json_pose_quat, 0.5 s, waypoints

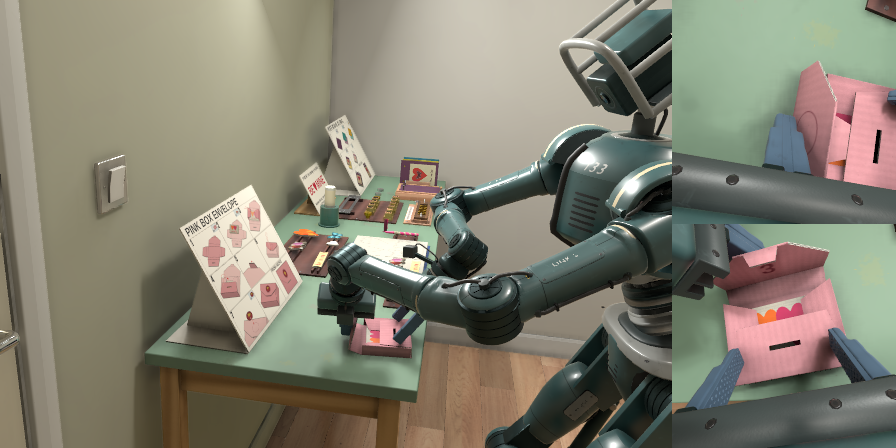R 437 -2 38, 58 0 -81, 0 -100 0, 92. L 545 -2 23, 1 -50 -86, -100 1 -1, 0. Base. Camera 502 1166 597, 6 -96 -29, -100 -7 4
{"right": {"position": [0.437, -0.002, 0.038], "rotation": [0.001, -0.952, -0.001, -0.305], "gripper": 0.092}, "left": {"position": [0.545, -0.002, 0.023], "rotation": [0.181, 0.680, -0.686, 0.187], "gripper": 0.000}, "base": [0.000, 0.000, 0.000]}

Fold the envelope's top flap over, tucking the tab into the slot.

{"right": {"position": [0.437, -0.003, 0.029], "rotation": [-0.001, -0.954, -0.003, -0.299]}, "left": {"position": [0.525, -0.002, 0.042], "rotation": [0.183, 0.680, -0.686, 0.185]}}
